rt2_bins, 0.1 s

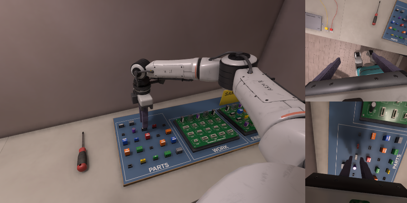R 535 -372 62, 0 0 -100, -91 41 0, 30. L 349 130 397, 0 0 -100, 0 -100 0, 128. Base. Head -42 34. Camera 135 -60 525, 61 -56 -57, -68 -74 0

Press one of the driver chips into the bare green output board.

0 128 128 124 128 128 128 195 128 128 128 128 128 128 0 128 128 128 128 128
